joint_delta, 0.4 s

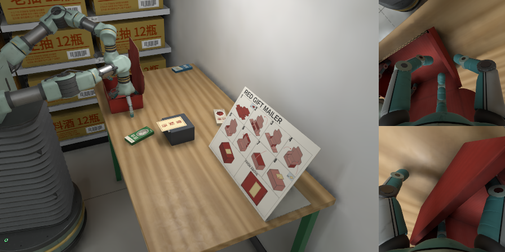R joints 94 -11 -97 34 -114 106 88, 615 58 14, 1 2 -100, -22 97 2, 140, tips 0 -77 146, 71 41 145, -65 38 146. L joints -57 147 48 82 -84 88 110, 556 270 89, 0 0 -100, -21 98 0, 45, tips 0 35 146, 24 -14 145, -24 -15 145. Torso joints 224. Base. Camera 680 -1291 828, 15 80 -58, 98 -18 0

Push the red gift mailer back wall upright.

R482479484465491497494485t500503501i483490506m492500498 L509504517477490546472522t500508501i512494501m488494501 T499 B500500500
